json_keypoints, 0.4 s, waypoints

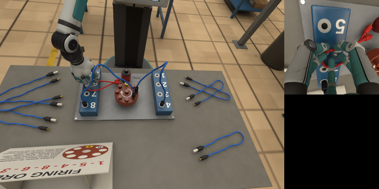R 645 -174 885, -8 19 -98, 71 70 8, 27, tips 0 -22 146, 21 -6 146, 13 17 146, -13 18 147, -19 -6 146. Base. Camera 1128 21 1537, -54 9 -84, -2 99 12
{"arm": {"points": [654.5, -197.1, 1002.5, 628.1, -190.7, 883.2, 661.7, -157.5, 887.0], "thumb": [0.0, -21.7, 146.4], "index": [20.6, -6.3, 146.5], "middle": [12.6, 17.5, 146.4], "ring": [-12.8, 17.7, 146.5], "little": [-19.0, -6.2, 146.1]}, "base": [0.0, 0.0, 0.000]}

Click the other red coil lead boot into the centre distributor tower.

{"arm": {"points": [654.8, -196.5, 1007.0, 625.4, -193.0, 887.4, 664.9, -154.0, 891.8], "thumb": [0.0, -26.8, 146.5], "index": [25.6, -8.2, 146.5], "middle": [15.6, 22.5, 146.4], "ring": [-15.8, 21.7, 146.5], "little": [-28.2, -9.5, 146.7]}, "base": [0.2, 0.0, 0.000]}
